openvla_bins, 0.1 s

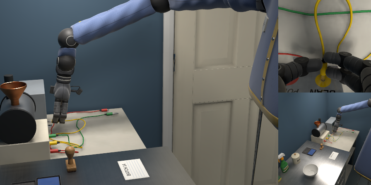R -349 122 1794, -18 95 26, 23 30 -93, 3, tips 0 -15 160, 15 7 161, -15 13 161. Base. Camera 710, -1 -95 -31

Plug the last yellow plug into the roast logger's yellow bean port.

125 128 127 128 128 128 0 128 128 128 128 128 128 128 128 128 128 128 128
